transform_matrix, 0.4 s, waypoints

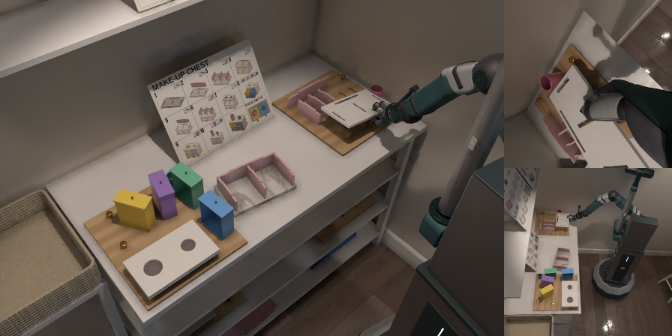R 151 706 901, -10 99 -12, 28 -9 -95, 3, tips 26 65 107, 23 87 126, 6 79 125. Base. Camera -849 -244 1980, 34 60 -73, 87 -49 0
matrix: 0.954 0.284 -0.097 0.151 0.128 -0.092 0.988 0.706 0.272 -0.954 -0.124 0.901; gripper: 0.003; thumb: 0.026 0.065 0.107; index: 0.023 0.087 0.126; middle: 0.006 0.079 0.125
base: 0.000 0.000 0.000

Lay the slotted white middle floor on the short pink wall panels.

matrix: 0.953 0.286 -0.097 0.151 0.121 -0.068 0.990 0.707 0.276 -0.956 -0.099 0.921; gripper: 0.000; thumb: 0.024 0.080 0.092; index: 0.023 0.078 0.127; middle: 0.006 0.065 0.122
